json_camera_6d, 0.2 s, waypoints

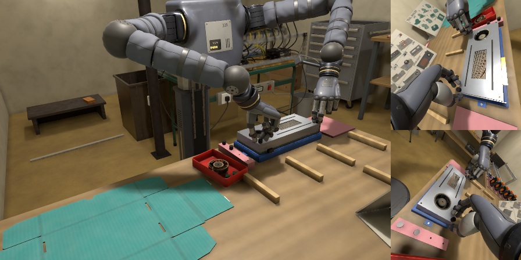R 193 21 850, 4 90 43, 88 -24 41, 20, tips 15 29 124, 24 64 126, 6 64 125, -10 40 66, -21 39 60. L 414 -43 962, 5 90 43, 40 -41 82, 20, tips 15 -29 124, 24 -64 125, 6 -64 125, -10 -40 66, -21 -39 59. Base. Camera 468, -4 -90 -43
{"right": {"position": [0.193, 0.021, 0.850], "rotation": [-0.471, -0.363, 0.804, 0.881, -0.237, 0.409], "gripper": 0.020, "thumb": [0.015, 0.029, 0.124], "index": [0.024, 0.064, 0.126], "middle": [0.006, 0.064, 0.125], "ring": [-0.010, 0.040, 0.066], "little": [-0.021, 0.039, 0.060]}, "left": {"position": [0.414, -0.043, 0.962], "rotation": [-0.916, -0.133, 0.379, 0.399, -0.408, 0.821], "gripper": 0.020, "thumb": [0.015, -0.029, 0.124], "index": [0.024, -0.064, 0.125], "middle": [0.006, -0.064, 0.125], "ring": [-0.010, -0.040, 0.066], "little": [-0.021, -0.039, 0.059]}, "base": [0.000, 0.000, 0.000]}

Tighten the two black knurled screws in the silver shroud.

{"right": {"position": [0.194, 0.021, 0.850], "rotation": [-0.638, -0.308, 0.706, 0.769, -0.304, 0.562], "gripper": 0.021, "thumb": [0.015, 0.028, 0.124], "index": [0.023, 0.064, 0.126], "middle": [0.006, 0.064, 0.125], "ring": [-0.010, 0.040, 0.065], "little": [-0.021, 0.039, 0.060]}, "left": {"position": [0.414, -0.041, 0.962], "rotation": [-0.977, -0.049, 0.208, 0.208, -0.426, 0.880], "gripper": 0.020, "thumb": [0.015, -0.029, 0.124], "index": [0.024, -0.064, 0.125], "middle": [0.006, -0.064, 0.125], "ring": [-0.010, -0.040, 0.066], "little": [-0.021, -0.039, 0.059]}, "base": [0.000, 0.000, 0.000]}
